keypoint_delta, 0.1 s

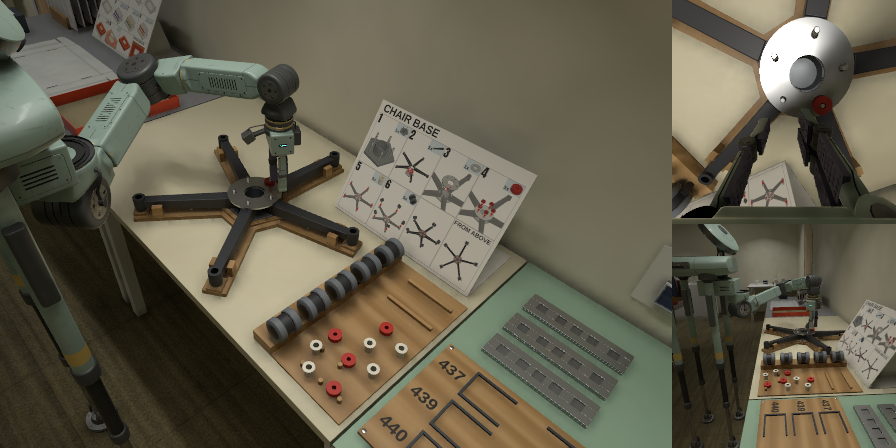R -95 714 978, 0 100 0, -26 0 97, 36. Base. Camera 828, 4 66 75, 100 -6 0

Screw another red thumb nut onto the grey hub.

R538500444520499511479499490 B500500500
